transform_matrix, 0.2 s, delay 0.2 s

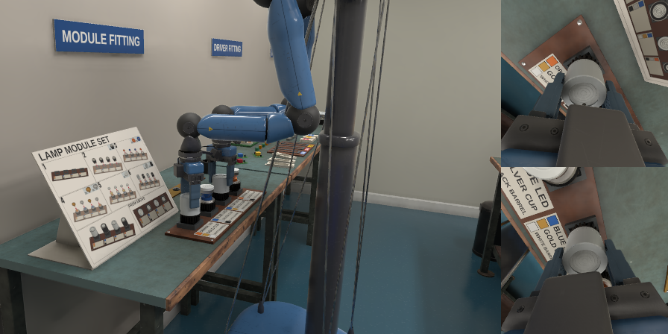R 266 46 889, 0 0 -100, 99 -14 0, 59. L 274 279 889, 0 -1 -100, 71 -70 0, 59. Base. Camera -236 1381 1314, 28 -93 -25, -95 -30 4
right matrix: 0.141 0.990 0.000 0.266 0.990 -0.141 -0.002 0.046 -0.002 0.000 -1.000 0.889; gripper: 0.059
left matrix: 0.703 0.712 -0.004 0.274 0.712 -0.703 -0.007 0.279 -0.008 0.002 -1.000 0.889; gripper: 0.059
base: 0.000 0.000 0.000

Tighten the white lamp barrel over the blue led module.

right matrix: 0.151 0.989 0.000 0.266 0.989 -0.151 -0.003 0.046 -0.003 0.000 -1.000 0.889; gripper: 0.074
left matrix: 0.713 0.701 -0.002 0.275 0.701 -0.713 -0.006 0.279 -0.005 0.003 -1.000 0.889; gripper: 0.074
